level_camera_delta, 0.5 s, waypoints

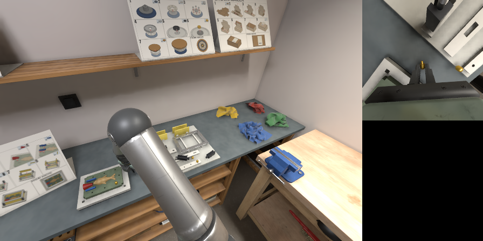R -261 717 476, 4 99 14, 94 1 -33, 12. Base. Camera 1604, 0 60 80, 100 0 0

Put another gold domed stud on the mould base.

R479471483446540532488 B500500500
